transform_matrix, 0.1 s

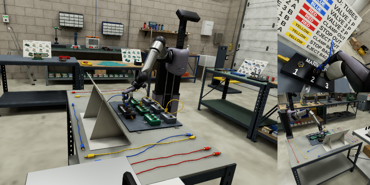R 473 -520 79, 17 -2 -98, -11 -99 0, 2, tips 13 29 104, 13 50 105, 6 37 53, -8 36 47. Base. Camera 1603 -760 503, -92 26 -29, 24 97 8
matrix: 0.979 -0.111 0.172 0.473 -0.109 -0.994 -0.022 -0.520 0.173 0.002 -0.985 0.079; gripper: 0.002; thumb: 0.013 0.029 0.104; index: 0.013 0.050 0.105; middle: 0.006 0.037 0.053; ring: -0.008 0.036 0.047
base: 0.000 0.000 0.000

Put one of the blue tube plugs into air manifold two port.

matrix: 0.979 -0.111 0.172 0.471 -0.109 -0.994 -0.021 -0.520 0.173 0.001 -0.985 0.074; gripper: 0.000; thumb: 0.016 0.052 0.094; index: 0.017 0.028 0.095; middle: 0.006 0.037 0.054
